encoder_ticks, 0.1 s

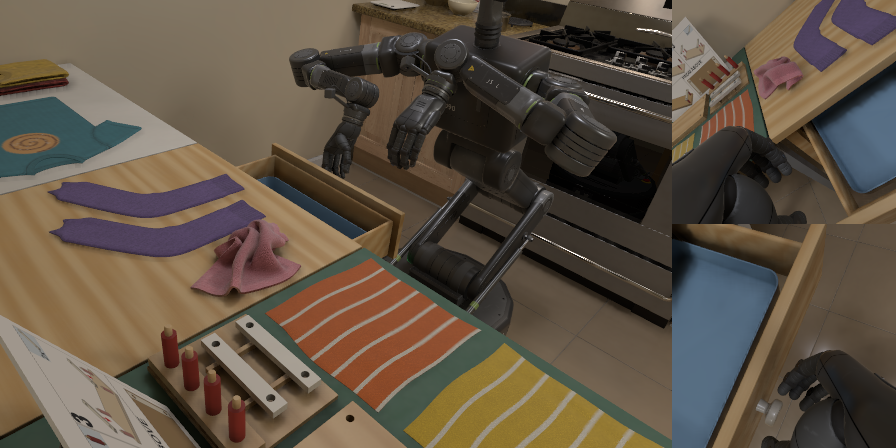R joints 72 60 -74 143 -132 86 3, 416 -154 106, 44 65 -61, 12 -72 -68, 47, tips 15 19 124, 21 79 125, 4 83 125, -12 76 122, -28 78 110. L joints 106 34 -73 122 65 -103 83, 482 91 267, -1 0 -100, -100 -5 1, 38, tips 15 -20 124, 21 -73 125, 4 -74 126, -12 -74 122, -28 -76 110. Torso joints 144. Base. Camera 1341 689 739, -63 -56 -54, -71 70 9
2869,2728,1202,3676,544,3021,2077,47,15,19,124,21,79,125,4,83,125,-12,76,122,-28,78,110,3258,2438,1223,3433,2788,873,2987,38,15,-20,124,21,-73,125,4,-74,126,-12,-74,122,-28,-76,110,144,0,0,2048

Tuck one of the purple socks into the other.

2939,2760,1232,3684,638,3051,1951,44,15,18,124,21,76,125,4,79,125,-12,76,122,-28,78,110,3257,2438,1223,3432,2787,873,2987,38,15,-20,125,21,-74,126,4,-74,126,-12,-74,122,-28,-76,110,144,0,0,2048
